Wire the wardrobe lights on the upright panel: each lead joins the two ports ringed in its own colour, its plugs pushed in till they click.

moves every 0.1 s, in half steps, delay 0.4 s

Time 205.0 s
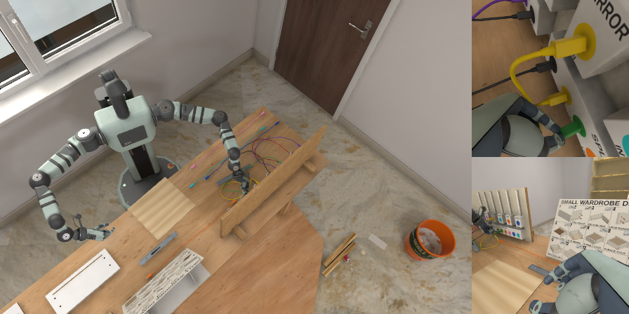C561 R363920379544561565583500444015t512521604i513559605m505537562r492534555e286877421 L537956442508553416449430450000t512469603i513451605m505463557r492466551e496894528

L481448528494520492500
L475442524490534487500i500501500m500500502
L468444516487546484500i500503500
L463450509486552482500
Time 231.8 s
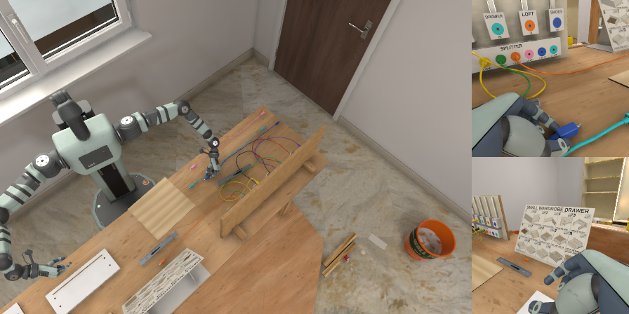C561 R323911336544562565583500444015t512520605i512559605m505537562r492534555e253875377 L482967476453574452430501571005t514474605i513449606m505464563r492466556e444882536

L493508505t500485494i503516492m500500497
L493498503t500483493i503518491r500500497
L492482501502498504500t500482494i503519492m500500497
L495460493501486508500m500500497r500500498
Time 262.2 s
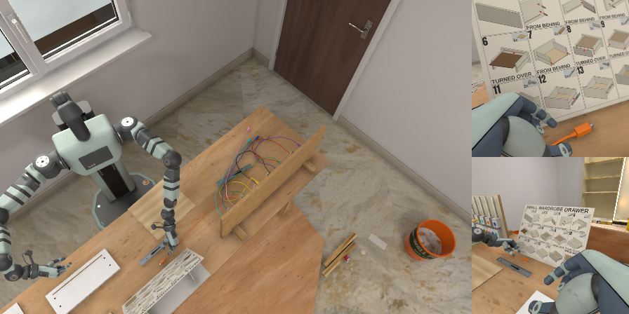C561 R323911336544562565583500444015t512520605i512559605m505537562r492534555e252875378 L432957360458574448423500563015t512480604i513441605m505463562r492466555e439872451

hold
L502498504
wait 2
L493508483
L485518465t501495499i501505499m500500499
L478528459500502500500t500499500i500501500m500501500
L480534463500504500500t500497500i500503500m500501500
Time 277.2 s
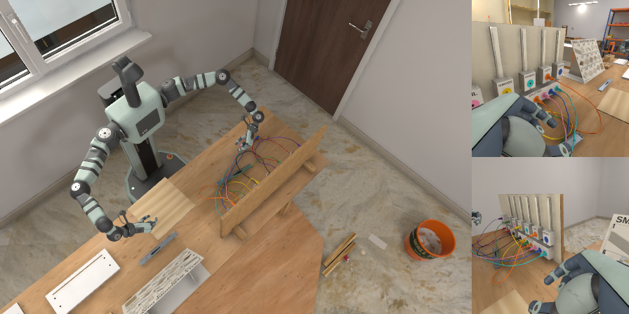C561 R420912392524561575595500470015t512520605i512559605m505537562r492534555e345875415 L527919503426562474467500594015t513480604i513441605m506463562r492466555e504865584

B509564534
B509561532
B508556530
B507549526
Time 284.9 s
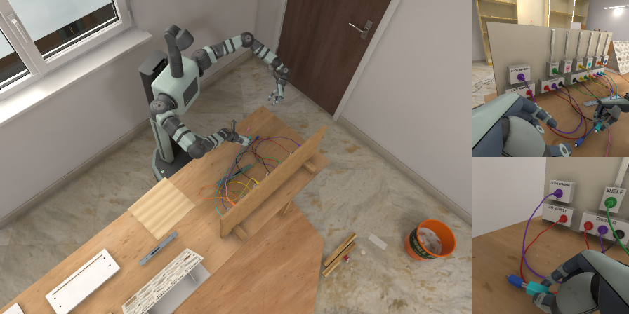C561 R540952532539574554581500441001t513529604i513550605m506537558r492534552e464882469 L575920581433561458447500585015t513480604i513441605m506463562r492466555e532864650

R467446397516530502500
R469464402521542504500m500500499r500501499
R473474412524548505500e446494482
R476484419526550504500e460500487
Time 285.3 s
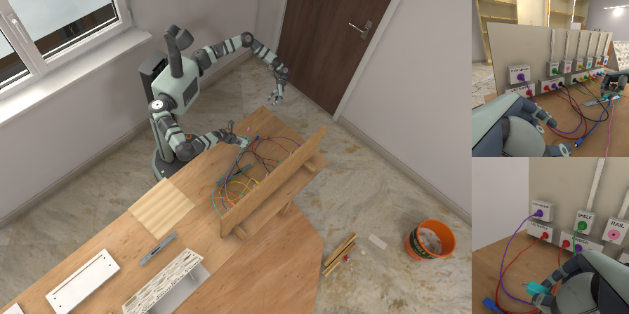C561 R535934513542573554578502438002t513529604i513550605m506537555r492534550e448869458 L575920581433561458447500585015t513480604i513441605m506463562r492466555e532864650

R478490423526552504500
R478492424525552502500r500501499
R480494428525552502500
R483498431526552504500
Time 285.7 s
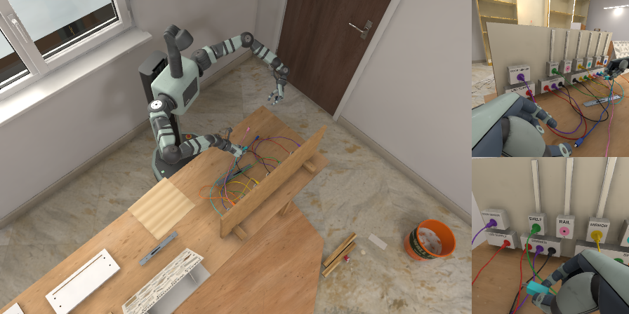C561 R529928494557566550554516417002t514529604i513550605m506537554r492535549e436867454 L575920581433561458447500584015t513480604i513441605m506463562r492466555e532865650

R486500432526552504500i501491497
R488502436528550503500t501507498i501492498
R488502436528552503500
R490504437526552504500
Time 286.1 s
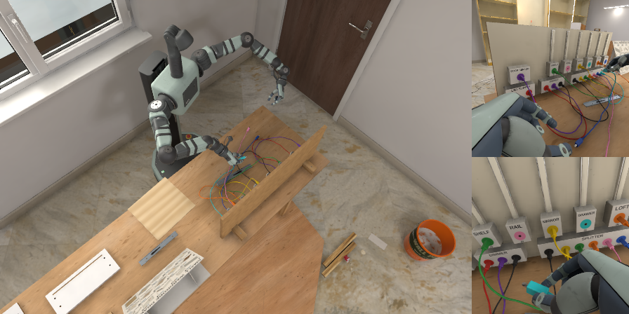C561 R526927478572559537520533408002t514529604i513550605m506537554r492536548e433865453 L575920581433561458447500585015t513480604i513441605m506463562r492466555e532864650

R491508439526552504500
R494510440526552504500
R497512438526552504500e525508507
R503514440525550502500
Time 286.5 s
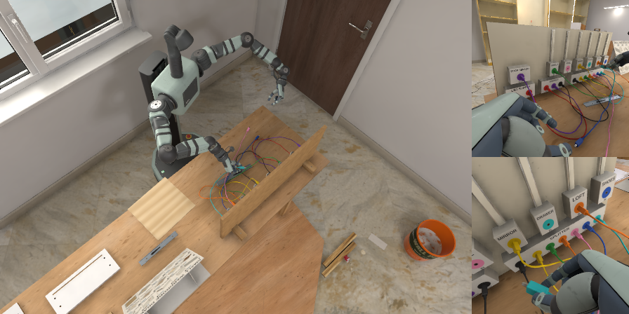C561 R524927464581556519486550415002t514529605i513550606m506537554r492536548e434863454 L575920581433561458447500585015t513480604i513441605m506463562r492466555e532864650

R505516441525550502500
R511516445523548503500
R514518451521542504500t501508498i501491497
R515518463512524502500t501510497i502489496m500501499
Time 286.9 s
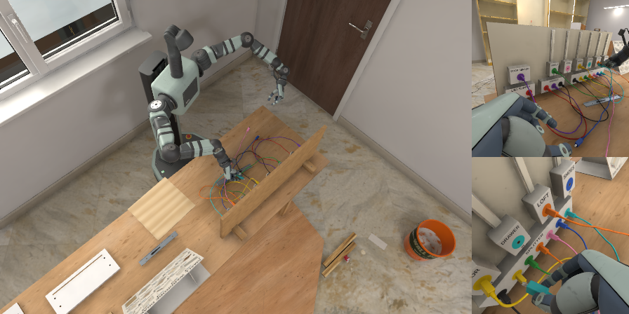C561 R524930451583556499456564437002t514529605i513550606m506537554r492536548e439864455 L575920581433561458447500585015t513480604i513441605m506463562r492466555e532864650

R513512475504508500500t501508498i501491497r500501499
R505506487i501492497
hold
hold
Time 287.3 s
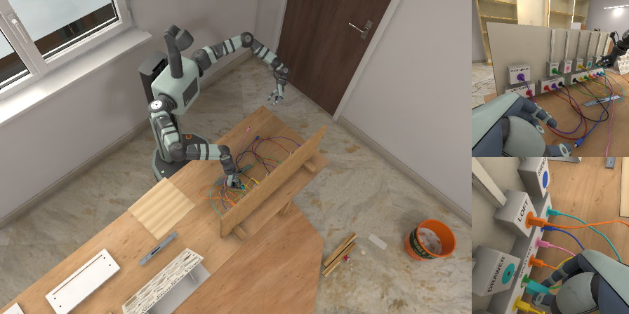C561 R527934440579559484440570461002t514529605i513550606m506537554r492536548e446866458 L575920581433561458447500584015t513480604i513441605m506463562r492466555e532864650

Ri501493498
hold
hold
R498500501
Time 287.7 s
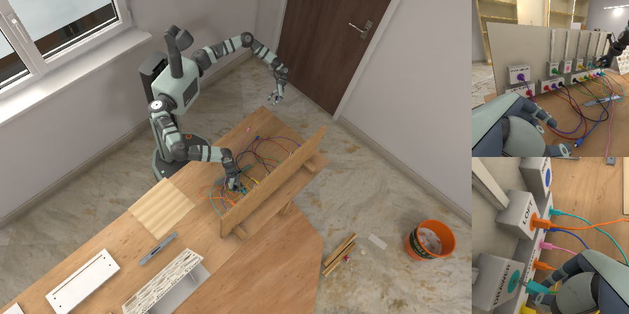C561 R528935438579559484440570461002t514529605i513550605m506538553r492537547e447866458 L575920581433561458447500585015t513480604i513441605m506463562r492466555e532864650

R499500503
hold
hold
hold
R499498494502496499500
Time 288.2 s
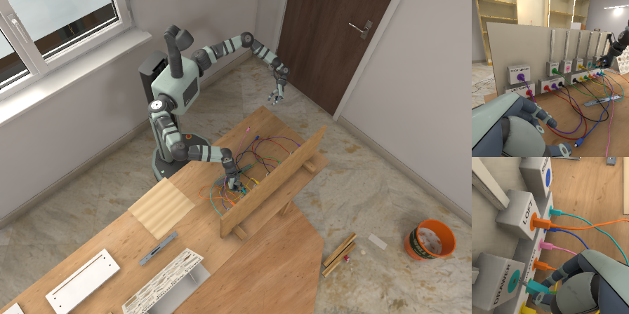C561 R528935438579559484440570461002t514529605i513550606m506538553r492537547e448866458 L575920581433561458447500585015t513480604i513441605m506463562r492466555e532864650

R503496488502490499500
R503498486
R503498492500496500500
R502500495
R501498497
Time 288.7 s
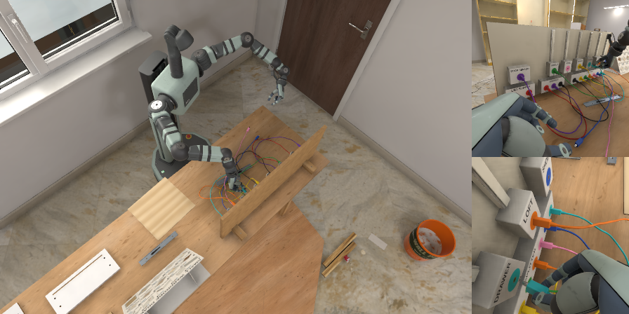C561 R529935438579559486441570461002t514529605i513550606m506538553r492537547e447866458 L575920581433561458447500585015t513480604i513441605m506463562r492466555e532864650

R499498498
hold
hold
R499500498i502490496
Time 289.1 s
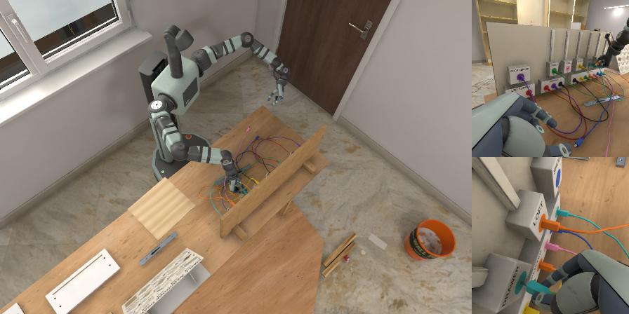C561 R530935436580559489442570459002t514529605i513550606m506538553r492537547e448866458 L575920581433561458447500585015t513480604i513441605m506463562r492466555e532864650

R501500497499498498500t501509497i502489496
R502500495
R503500492t501511496i502489496
R505500491t501513495i502487495
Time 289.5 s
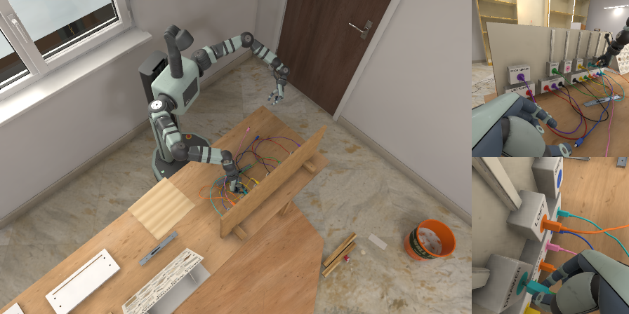C561 R530935436580559489442570459002t514530605i513550606m506538553r492537547e448866458 L575920581433561458447500585015t513480604i513441605m506463562r492466555e532864650

R506500493t502516494i503485494
R506498493t503517494i503482493
Rt504519492i504480491
Rt504521491i504478490
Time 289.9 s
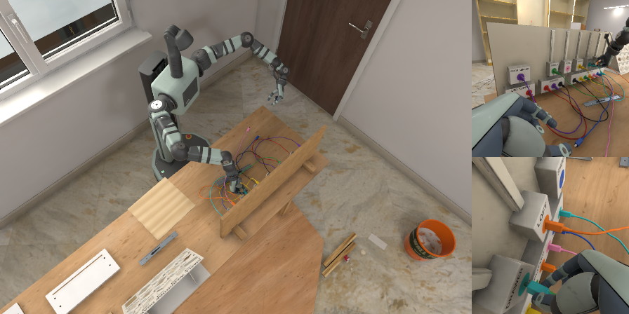C561 R531935435580559489443570458002t514529604i513549605m506538553r492537547e448867459 L575920581433561458447500585015t513480604i513441605m506463562r492466555e532864650

hold
Rt505524489i505475487
R506500493t505528486i506471484
R509500490
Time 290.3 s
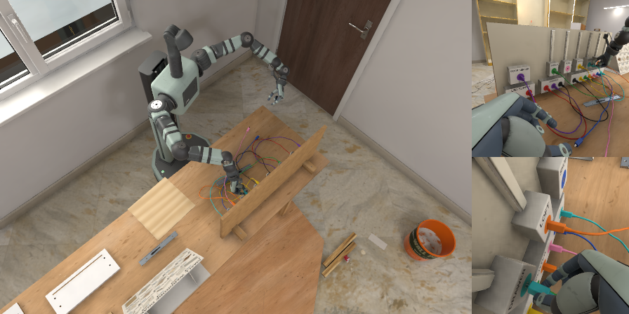C561 R531935435580559490442570458001t513530604i513549605m506538553r492537547e449867459 L575920581433561458447500585015t513480604i513441605m506463562r492466555e532865650

R512498488t506529485
R514496487i506471483
R517496488
R517494488
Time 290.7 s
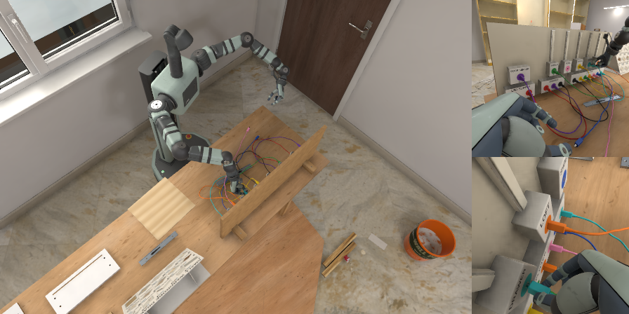C561 R531935435580559490442570458000t513531604i513549605m506538553r492537547e449867459 L575920581433561458447501585015t513480604i513441605m506463562r492466555e532865650

Rt505528485
hold
hold
R512496493
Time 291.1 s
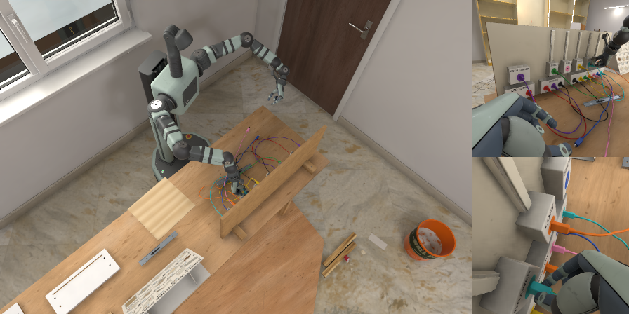C561 R532935434579560490442570458000t511532603i513551605m506538553r492537547e451867460 L575920581433561458447501585015t513480604i513441605m506463562r492466555e532865650

Rt506520491i505475489
R507498497t502507498i501491498
R502498499t500499500i500499500
R498500501i500500499
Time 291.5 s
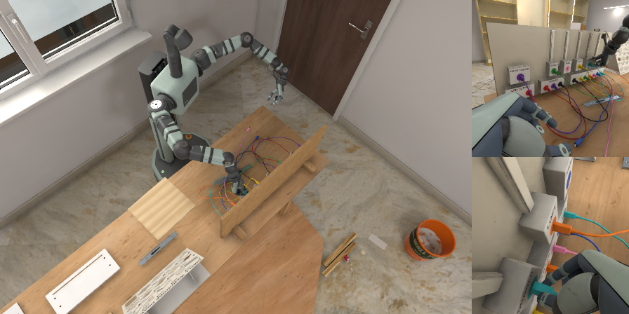C561 R533935433579560490442570459000t509534603i513552605m506538553r492537547e451867460 L575920581433561458447501585015t513480604i513441605m506463562r492466555e532865650

R497500503t500499500i500500499
R490490507t501499500
R483478512t501497500i500502500
R480468528496492500500t501491501i500505500m500499502r500499502
R481462547490482498500t502490501i500505499m500500505r500498505
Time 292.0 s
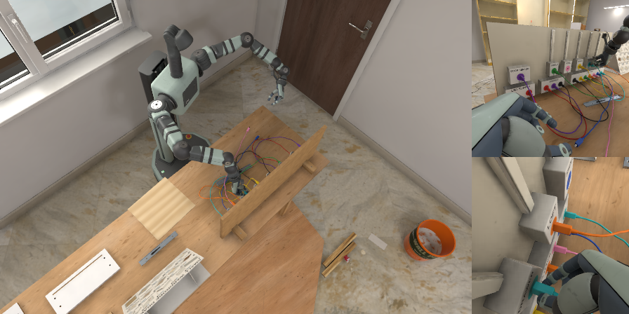C561 R533935433580559489442570458001t508532603i513554606m506538553r492537547e450867460 L575920580433561458447500584015t513480604i513441605m506463562r492466555e532865650

R489466572483468496500t502492501m500500505r500498505
R497478589477458497500t502495501i500500499m500500505r500498506e484494494
R506488600475454498500i500498500m500499504r500499504e497498499
R511496602475452498500t501499500m500499504e511500504
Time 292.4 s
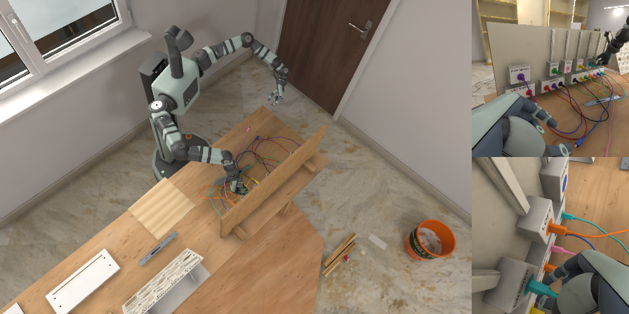C561 R530931437581559491444569454009t510527603i512560606m506538554r492536548e445863458 L575920580433561458447500585015t513480604i513441605m506463562r492466555e532864650

R514502605474452496500
R515506607474452496500t501500500r500500501
R520510607474452496500
R522516608474452496500
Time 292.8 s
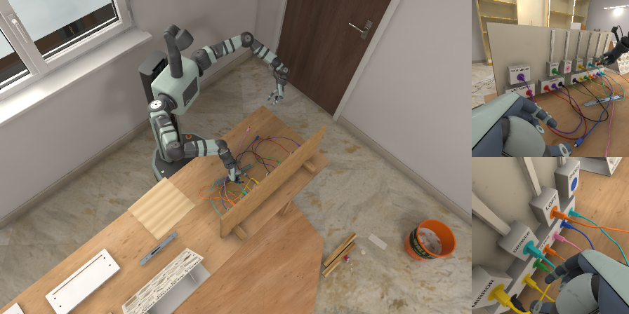C561 R531926456582556506463561430015t512520604i512560605m506537560r492534554e444862457 L575920581433561458447500585015t513480604i513441605m506463562r492466555e532864650

R522520608474452496500
R522522608475452498500e547514528
R523526605475452498500e545522529
R524530603474452496500
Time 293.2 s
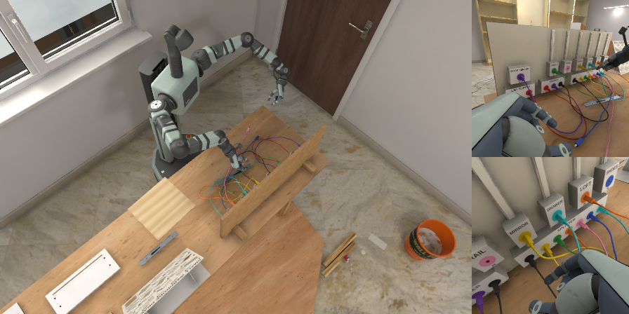C561 R535928479578557524493546412015t512520604i512559605m506537562r492534555e451862461 L575920581433561458447500585015t513480604i513441605m506463562r492466555e532864650

R525536600474452496500
R525542598474452496500
R523548595474450496500
R522554586476452495500
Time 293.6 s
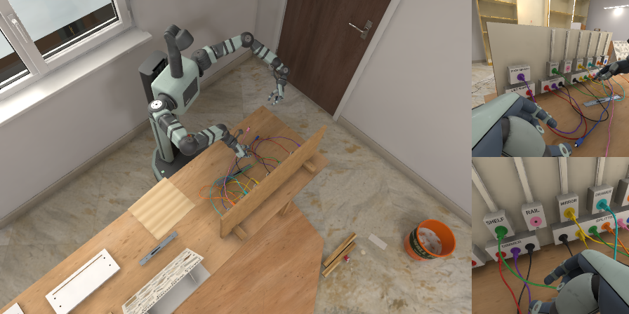C561 R540934502568562539526530408015t513520604i512559605m506537562r492534555e461865467 L575920581433561458447500585015t513480604i513441605m506463562r492466555e532864650

R518558573477456497500
R514560557479462496500
R508552538485470496500
R502538521490480498500
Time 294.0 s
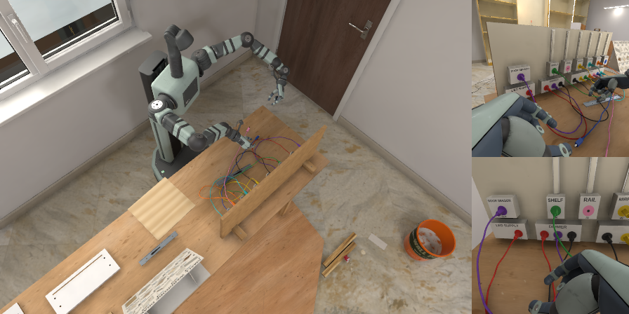C561 R546944523554568549558512419015t513520604i512559605m506537562r492534555e471869476 L575920581433561458447500585015t513480604i513441605m506463562r492466555e532864650

R499518509
hold
R497498499
hold
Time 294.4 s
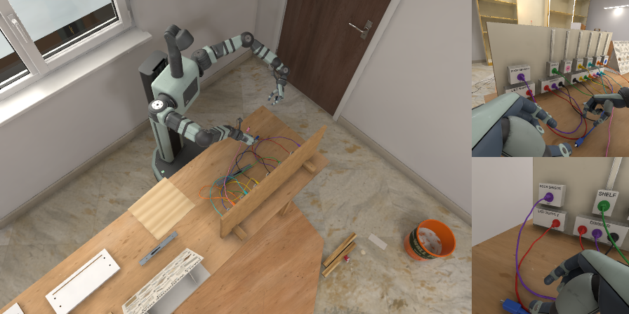C561 R548956534543574552576501435015t513520604i512559605m506537562r492534555e477874483 L575920581433561458447500585015t513480604i513441605m506463562r492466555e532864650

R500500500t500501500i500499500
R509508516
R515520530t501507499i501494499m500500499r500500499
R518530536500502500500t500501500i500498500m499500501r500501500
R518534532t500505499i500496499m499500500r500500499
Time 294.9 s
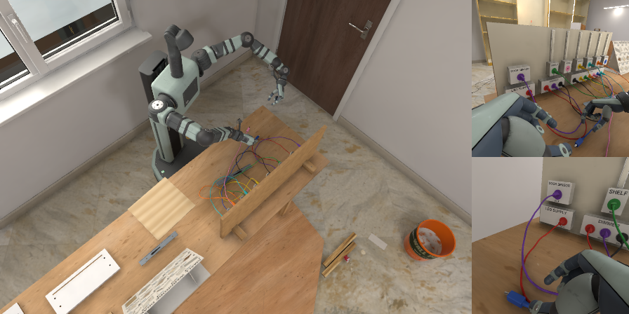C561 R548957535542574552577500437015t513520604i512559605m506537562r492534555e477874484 L575920581433561458447500585015t513480604i513441605m506463562r492466555e532864650

R512532523500502500500t500498501i500502501m500500501r500500501
R506526513i500501501
R502518506
R501512502t500501500i500499500
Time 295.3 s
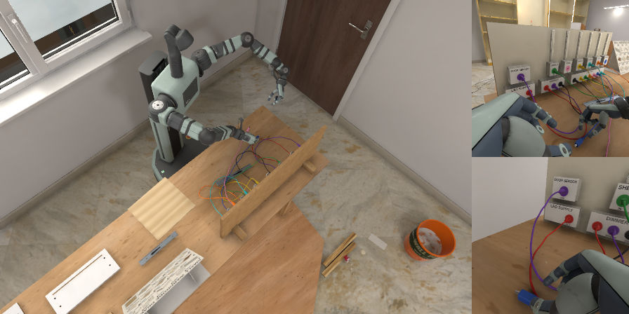C561 R552962540543574551577500436009t513524604i513556605m505537562r492534555e481880491 L575920581433561458447500585015t513480604i513441605m506463562r492466555e532864650

R500506500t500506500i500495500
R500506500500500500500i500495500
R500506500t500506500i500495500
Rt499505500i500494500
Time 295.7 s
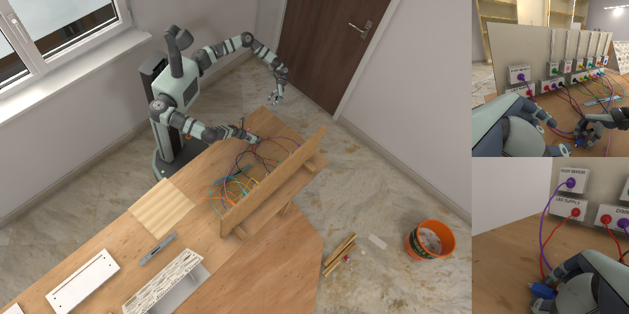C561 R554967543543574551576500435011t513522605i513556606m506537562r492534556e482884494 L575920581433561458447500585015t513480604i513441605m506463562r492466555e532864650

R496504502t499505500i500494500
Rt499502499i500497499
R496502500t500510497i502489497m500500499r500500499
R496490500t500517494i503483494m500500497r500500497
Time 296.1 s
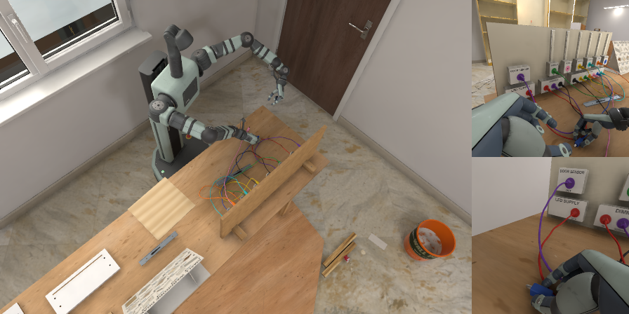C561 R555967543544574551576499435004t514528605i513552606m506537562r492534556e482884494 L575920581433561458447500585015t513480604i513441605m506463562r492466555e532864650

R495472498500502500500t501521493i504479492
R492444491504508500500t501517494i503482493m500500497
R482424477507514501500t500512496i502487496m500500497r500500498
R470410456513524501500t501510497i502489497r500500498e468464442
